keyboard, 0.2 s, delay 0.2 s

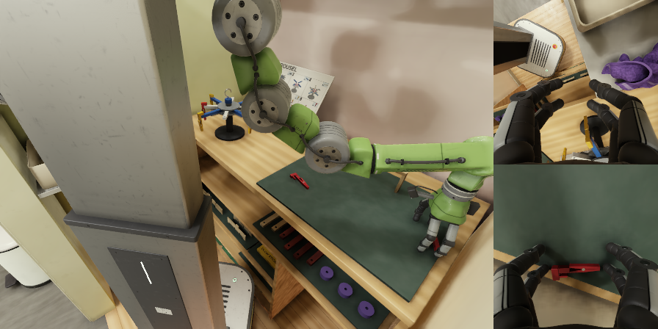R 485 534 408, 0 100 0, 41 0 91, 92, tips 18 -54 147, 18 54 146, -18 53 147, -18 -54 147. L -321 400 830, 5 100 2, -26 0 97, 39, tips 18 27 147, 18 -27 146, -18 -27 147, -18 27 146. Base. Camera 558, 0 60 80, 100 0 0

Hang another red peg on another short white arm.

R> x13 middle 0 -1 0 ring 0 1 0
